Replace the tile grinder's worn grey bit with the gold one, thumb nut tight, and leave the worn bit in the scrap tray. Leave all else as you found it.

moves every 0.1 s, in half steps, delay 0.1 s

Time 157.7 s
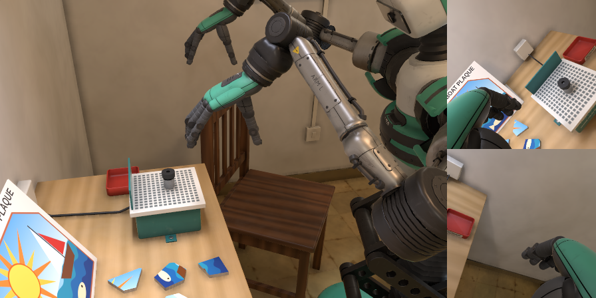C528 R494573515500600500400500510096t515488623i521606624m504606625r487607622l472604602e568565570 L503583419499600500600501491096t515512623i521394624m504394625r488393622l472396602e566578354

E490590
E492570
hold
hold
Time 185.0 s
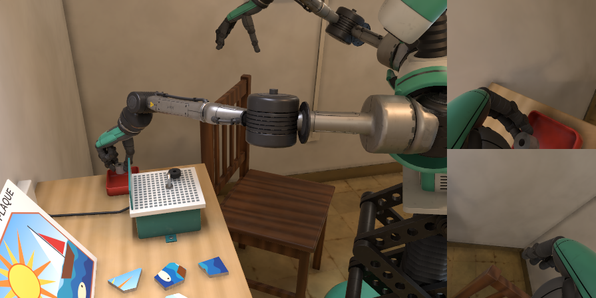C528 R512573550500600500407500535096t515488623i521606624m504606625r487607622l472604602e598565583 L434632479500600500594500466016t515470624i524440625m507438625r490458556l478458551e524575421

hold
L509520496500502500500
L517538494e499502481
L513544495
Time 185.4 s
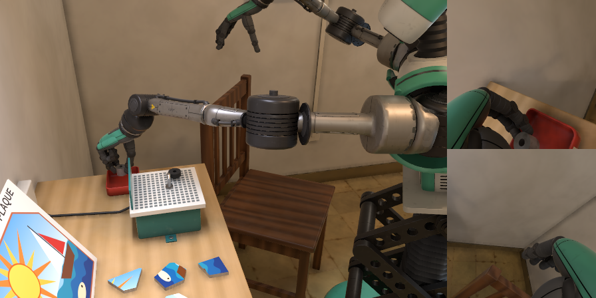C528 R512573550500600500407500535096t515488623i521606624m504606625r487607622l472604602e598565583 L436636479500600500594500465016t515470624i524440625m507438625r490458556l478458551e524575419

L504532499
L502522499
hold
hold
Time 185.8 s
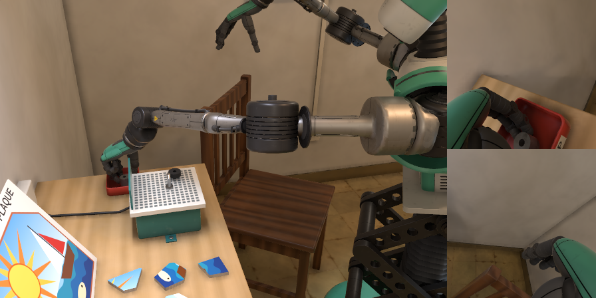C528 R512573550500600500407500535096t515488623i521606624m504606625r487607622l472604602e598565583 L436641479500600500594500466016t515470624i524440625m507438625r490458556l478458551e524577419

L500500500
hold
Lt501488497i499505499m499507498r500499500
L500500500500498500500t500496499i500502499m500502499
Lt500501500i500499500m500499500r500501500
Lt500501500i500498500m500498500r500501500
